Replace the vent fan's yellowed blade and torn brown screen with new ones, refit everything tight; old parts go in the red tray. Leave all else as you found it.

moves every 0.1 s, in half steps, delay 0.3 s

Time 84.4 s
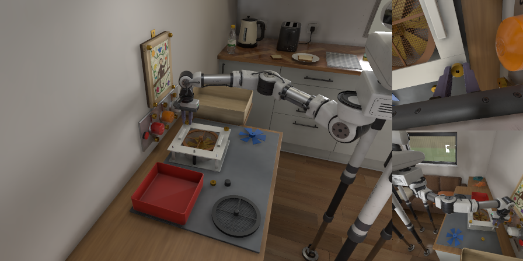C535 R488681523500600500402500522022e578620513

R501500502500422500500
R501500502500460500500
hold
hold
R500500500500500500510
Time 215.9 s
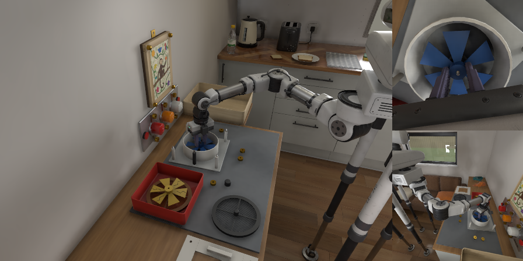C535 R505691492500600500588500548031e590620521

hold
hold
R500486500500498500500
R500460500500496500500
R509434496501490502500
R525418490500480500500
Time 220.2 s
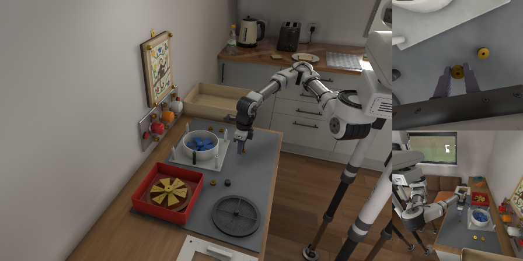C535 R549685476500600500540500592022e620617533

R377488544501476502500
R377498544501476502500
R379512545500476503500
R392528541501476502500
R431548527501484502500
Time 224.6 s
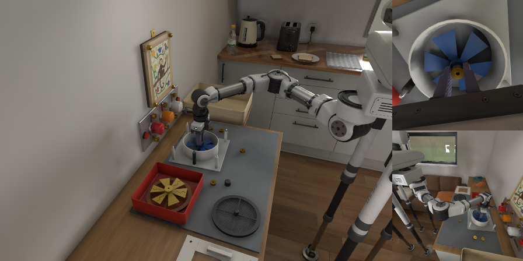C535 R504688492500600500546500589022e590622521

R501500502501620502500
R501502502500620500500
R503502500501618502500
R502502499501618502500
R502502499500618500500e503496500
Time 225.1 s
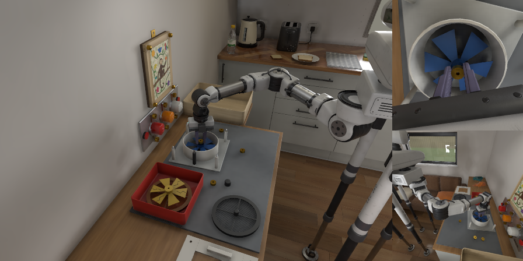C535 R505688492501600500600499503022e590619521

R502502499501618502500
R502502499501618502500
R502502499500618500500
R500502497500618500500
R499502498501618502500
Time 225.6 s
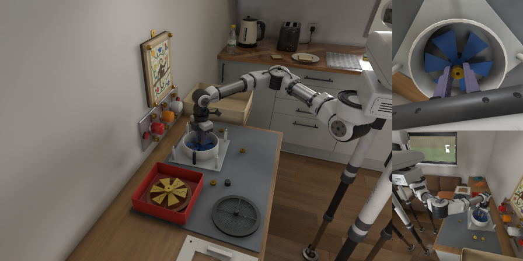C535 R505688492500600500551500414022e590617521

R499502498501618502500
R499502498501618502500
R499502498501618502500
R499502498501618502500
R497502500500618500500
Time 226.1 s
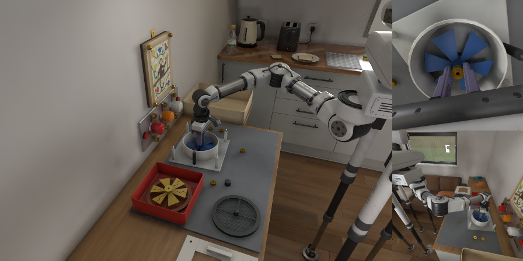C535 R505688492500600500451500413022e590613520

R497502500498618501500e498490497
R497502500500618503500
R497502500500618500500
R497502500500610500500
R498502501501572502500
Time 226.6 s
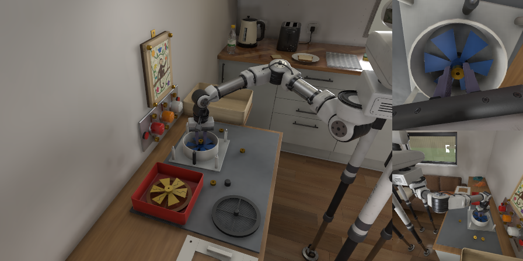C535 R505688491500600500400500500022e589609519

hold
hold
R500502500501500502500
hold
hold
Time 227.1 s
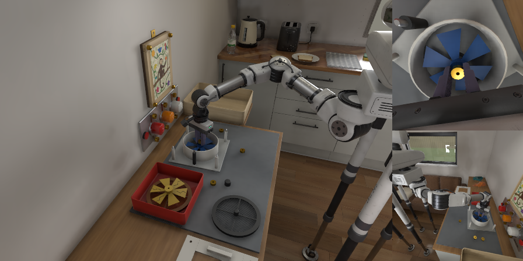C535 R504688491500600500426500568022e588606517

R500500500500500500500
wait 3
R500500500500500500510
R500500500500500500508
hold
hold
R500500500500496500500
R500500500500460500500
R500502500500416500500
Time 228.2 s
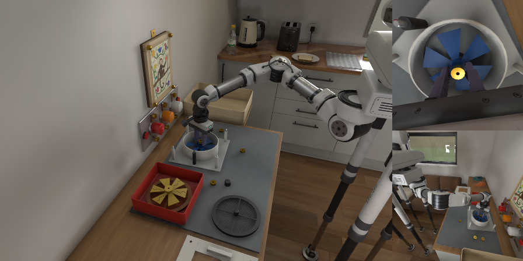C535 R504688491500600500427500568030e588606517

R500502500500390500500
R500500500500384500500
R498500501500382500500
R500500503500382500500
R501500502500382500500
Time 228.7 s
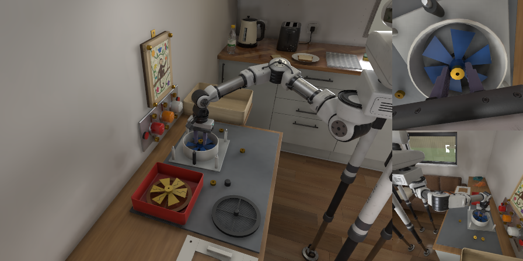C535 R504688491500600500403500526030e589608518

R501500502500382500500
R500500500500382500500
R500500500500382500500
R500500500500382500500
R500500500500382500500
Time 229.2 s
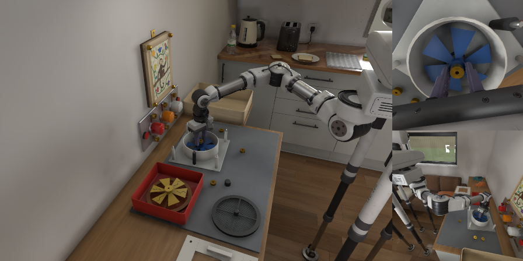C535 R504688492500600500430500428030e590613520

R500500500500382500500
R500500500500382500500
R500500500500382500500
R500500500500382500500
R501500502502382499500
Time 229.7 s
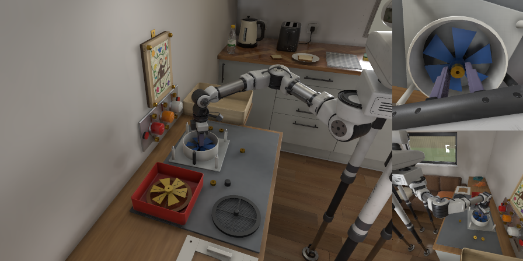C535 R505688492500600499528499404030e590616521

R501500502500382500500
R500500500500382500500
R500500500500382500500
R500500500500382500500
R501500502500382500500
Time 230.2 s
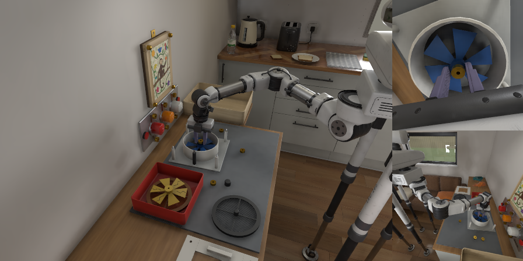C535 R505688492500600500597500477030e590619521

R501500502502382499500
R500498500502382499500
R499498498500382500500
R500500500500384500500
R501502502500420500500
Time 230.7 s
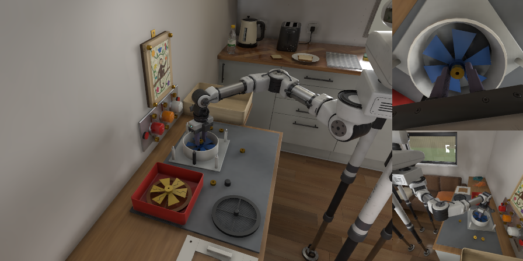C535 R505688492500600500568500574030e590621522

R500500500500466500500
hold
R500500500
R501500502500500500470
hold
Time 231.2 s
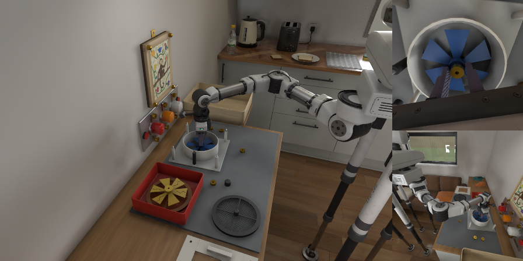C535 R505688492500600500496500600030e590622522

R500500500
hold
R500500503502504499500
R498500501502538499500
R498500501500582500500
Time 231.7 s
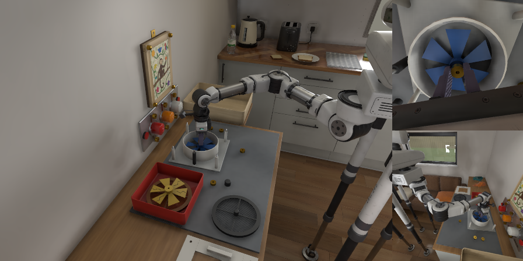C535 R505688492500600500496500600022e591622522

R498500501500610500500
R500500503500620500500
R500500503500620500500
R500500503500620500500
R498500501500620500500
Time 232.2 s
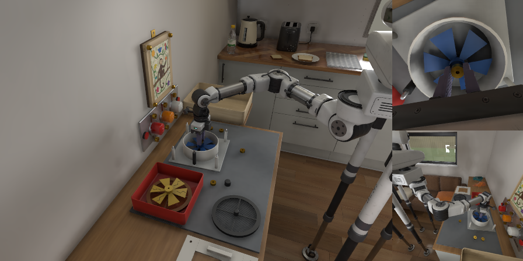C535 R505688492500600500551500586022e590621522

R498500501501620502500
R500500503501620502500
R500500503501620502500e500498500
R500500503501620502500
R500500503501620502500
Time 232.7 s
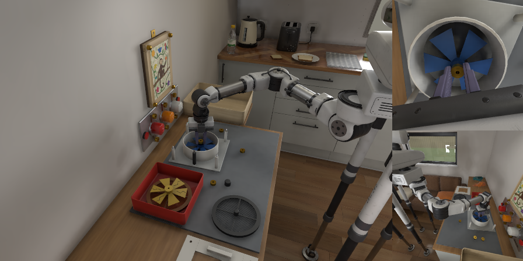C535 R505688492501600500600499497022e590619521

R500500503501618502500
R500500503501618502500
R500502503501620502500
R500502503501620502500
R498502501501618502500
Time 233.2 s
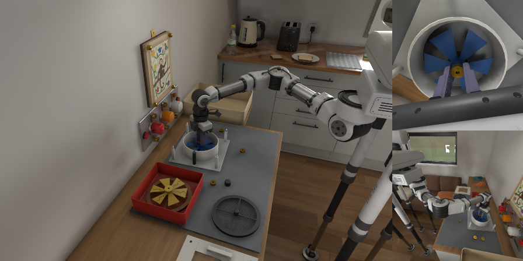C535 R505688492501600499547499412022e590618521

R498502501501618502500
R500502500501620502500
R501502502501620502500
R500502500501618502500
R500502500500618500500
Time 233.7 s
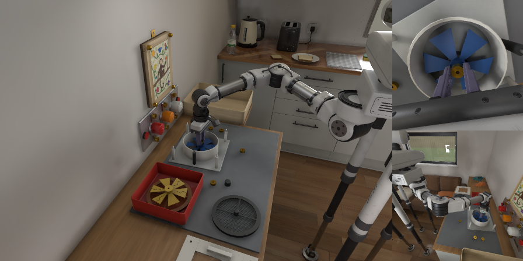C535 R505688492500600499446499416022e590614520

R500502500500618500500
R500502500500618500500
R500502500500618500500
R500502500500614500500
R500502500500580500500
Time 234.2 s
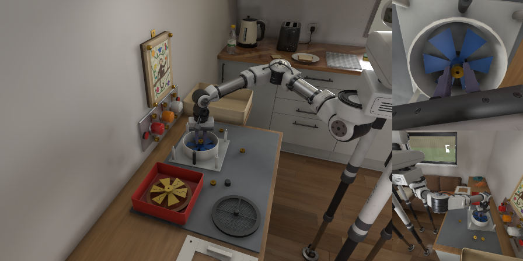C535 R505688492500600500400500507022e589609519

R498502501500536500500
hold
hold
R500502500500500500510
R500502500500498500508
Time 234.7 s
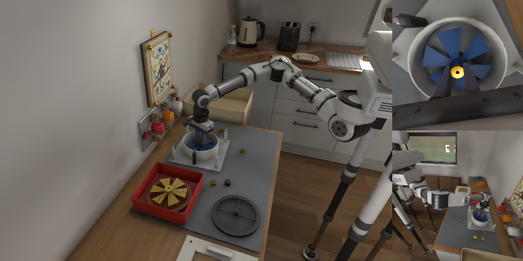C535 R505688492500600500427500568022e589605517

R500502500500498500500
hold
R498500501500496500500
R500498500500462500500
R500498500500418500500
R500500500500390500500
R498502501500382500500
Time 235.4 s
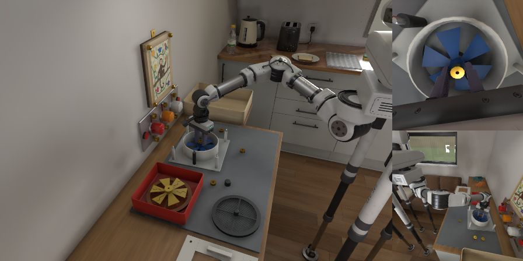C535 R505688492500600500426500567030e589605517

R500500500500382500500
R500500500500382500500
R500500500500382500500
R500500500500382500500
R500500500500382500500
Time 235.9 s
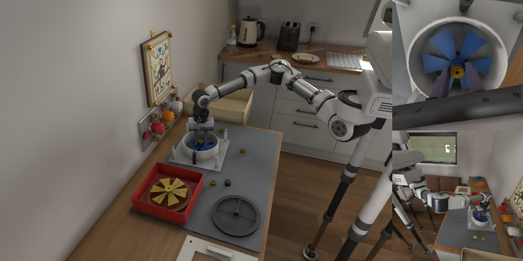C535 R505688492500600500401500484030e589610519

R500500500500382500500
R500500500501382502500
R500500500501382502500
R500500500502382499500
R500500500502382499500
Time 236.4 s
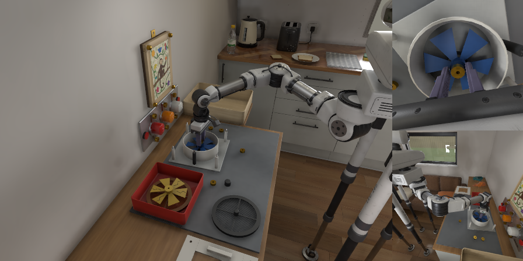C535 R505688492500600499466500406030e590614520

R500500500500382500500
R500500500500382500500
R500500500500382500500
R500500500502382499500
R500500500502382499500
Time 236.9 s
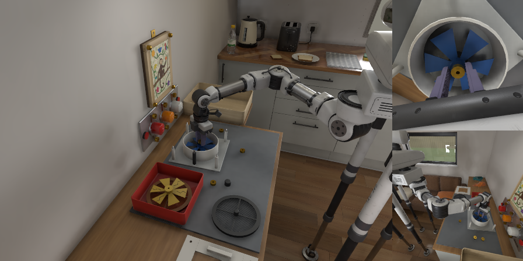C535 R505688492500600500565500424030e590617521

R500500500500382500500
R500500500499382498500
R501500502502382499500
R500500500502382499500
R500500500502382499500
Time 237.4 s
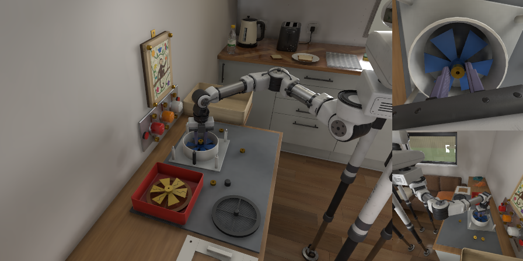C535 R505688492500600500598500519030e590620521

R500500500500382500500
R500500500500384500500
R500500500500420500500
R500500500500466500500
hold
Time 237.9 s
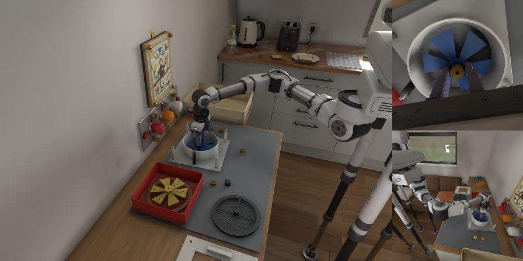C535 R505688492500600500531500595030e590622522

hold
R500502500502500499470
hold
hold
hold
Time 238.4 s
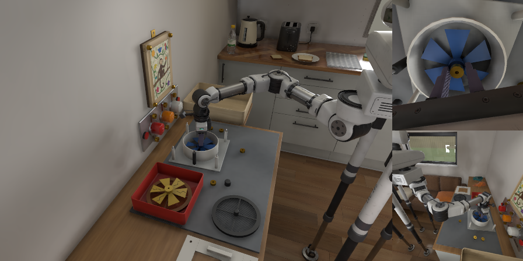C535 R505688492500600500496500600030e591622522

R498498501500504500500
R498498501500538500500
R498498501498582501500
R498498501498610501500
R498498501498620501500
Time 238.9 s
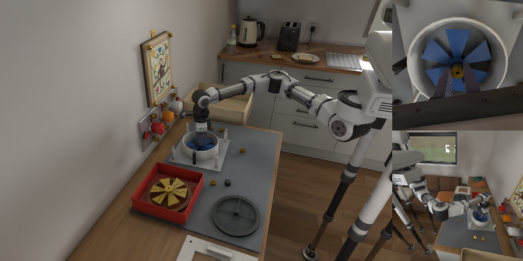C535 R505688492500600501496499600022e590622522

R498498501498620501500
R498498501498620501500e500498500
R498498501500620503500
R498498501500620503500
R498498501500620503500
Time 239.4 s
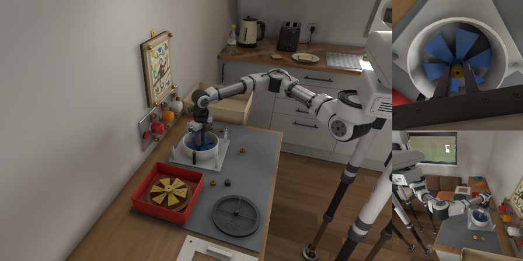C535 R505688492501600500576499565022e590621521

R498498501500620503500
R498500501501620502500
R498500501501618502500
R498500501501618502500
R498500501501618502500
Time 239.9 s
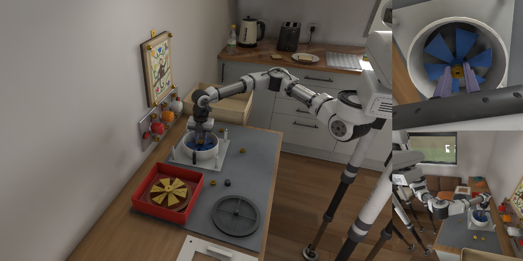C535 R505688492501600499594499466022e590619521

R498500501501620502500
R498500501501620502500
R498500501501618502500e502490499
R500500500501618502500
R500500500501618502500
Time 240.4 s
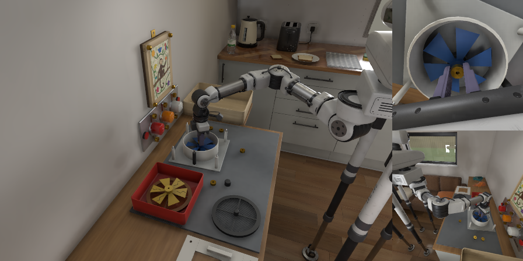C535 R505688492500600499516499401022e590616521

R500500500501618502500
R500500500501618502500
R500500500500618500500
R500500500500618500500
R500500500500618500500
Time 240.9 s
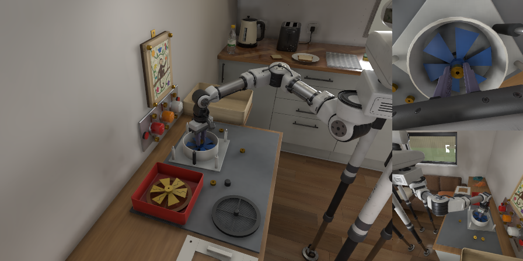C535 R505688492500600500422499437022e590613520

R500500500500618500500e499486496
R500500500500616500500
R500500500500580500500
R500500500500536500500
hold
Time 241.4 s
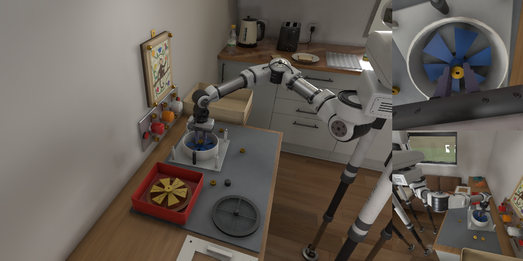C535 R505688492500600500407500537022e589608518

hold
R500500500500500500510
R500500500500500500508
hold
hold
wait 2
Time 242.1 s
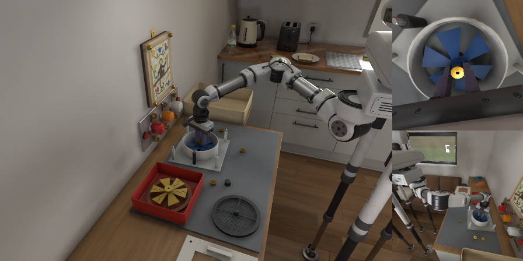C535 R505688492500600500427500568022e589607518

R500500500500496500500
R500500500500464500500
R500500500500424500500
R500500500500398500500
R500500500500390500500
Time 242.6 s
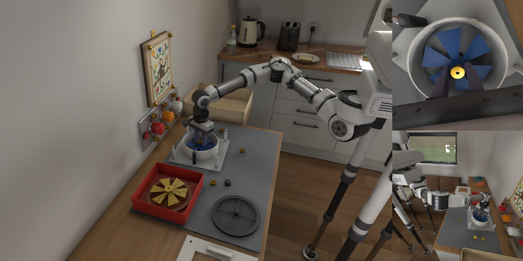C535 R505688492500600500424500565030e589607518

R498500501500390500500
R500500500500392500500
R500500500502392499500
R500500500502390499500
R499500498500390500500
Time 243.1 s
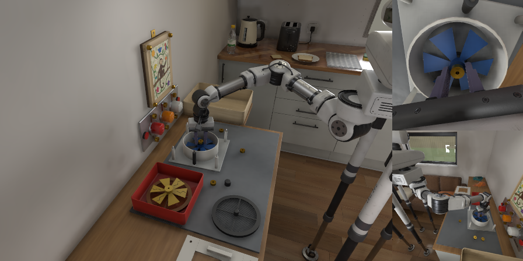C535 R505688492500600500402500480030e589610519

R500500500500390500500
R500500500500390500500
R500500500500390500500
R500500500500390500500
R500500500500390500500
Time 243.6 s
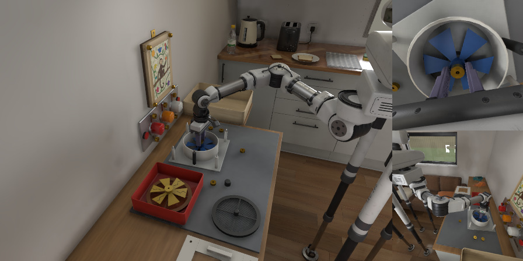C535 R505688492500600500462500407030e590614520

R500500500500392500500
R500500500500394500500
R500500500500426500500
R500500500500468500500
hold
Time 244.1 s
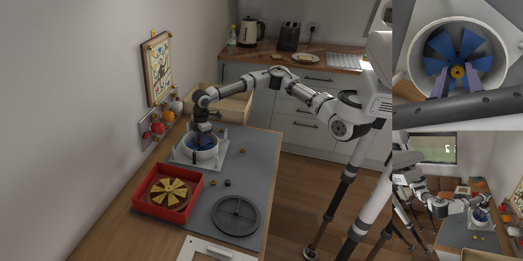C535 R505688492500600499555500417030e590617521

hold
R501500502502500499470
hold
R500500500500500500500
hold
hold
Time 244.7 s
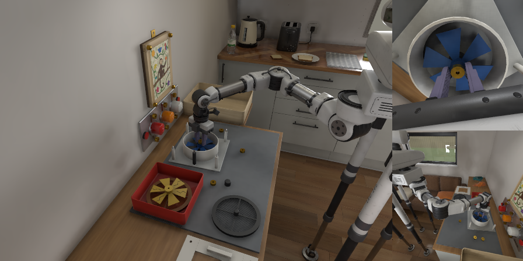C535 R505688492500600500574500432030e590618521

hold
R500500500500516500500
R500500500500556500500
R500500500500592500500
R500500500500608500500
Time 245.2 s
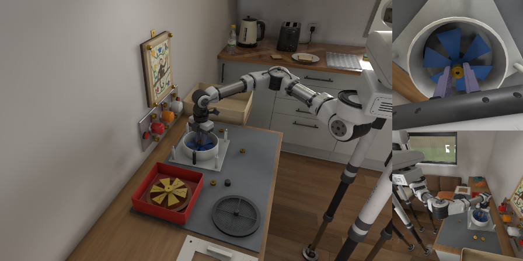C535 R505688492500600500573500432022e590618521

R500500500500610500500
R500500500500608500500
R500500500498608501500
R500500500498610501500e503494500
R500500500500610500500
